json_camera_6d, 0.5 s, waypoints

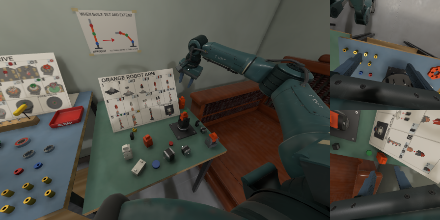R 112 -152 619, -10 52 85, -80 -55 24, 46. L -456 195 146, 0 79 62, -93 23 -29, 110. Base. Head -22 38. Camera 485, 0 -79 -62
{"right": {"position": [0.112, -0.152, 0.619], "rotation": [-0.589, 0.658, -0.469, -0.802, -0.547, 0.240], "gripper": 0.046}, "left": {"position": [-0.456, 0.195, 0.146], "rotation": [0.375, 0.574, -0.728, -0.927, 0.232, -0.295], "gripper": 0.110}, "base": [0.000, 0.000, 0.000], "head": [-0.383, 0.667]}

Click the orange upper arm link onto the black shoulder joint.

{"right": {"position": [0.115, -0.189, 0.652], "rotation": [0.047, 0.906, -0.420, -0.985, -0.027, -0.170], "gripper": 0.046}, "left": {"position": [-0.456, 0.195, 0.146], "rotation": [0.375, 0.574, -0.728, -0.927, 0.232, -0.295], "gripper": 0.110}, "base": [0.000, 0.000, 0.000], "head": [-0.381, 0.667]}
